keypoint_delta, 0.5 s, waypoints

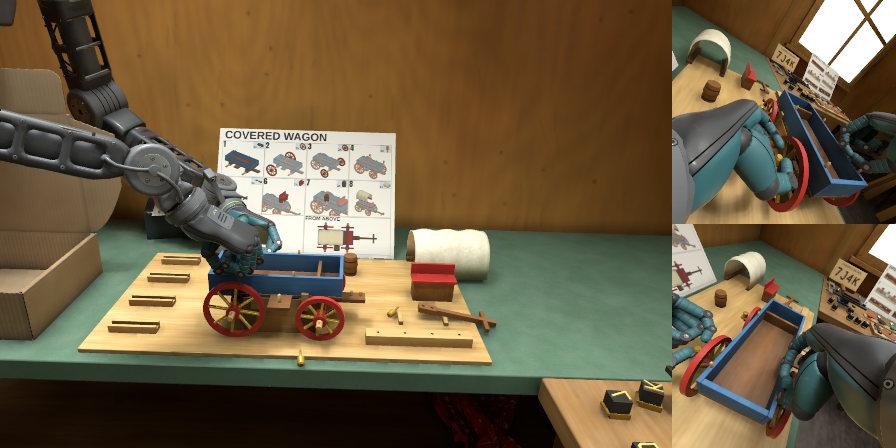R -151 376 700, -1 98 17, 100 1 -2, 0, tips 16 41 106, 21 50 107, 7 45 63, -10 43 56. L -148 400 821, -1 38 -92, -100 -2 0, 8, tips 18 -31 107, 18 -63 108, 7 -44 72, -10 -40 65. Base. Camera 1308, 1 37 93, 100 -3 0

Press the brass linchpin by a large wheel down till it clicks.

R500501500499500501499500501t502507497i499494496m500500500r500500500 L499497498505501501496500501t500500500i500500500m500500501r500500499
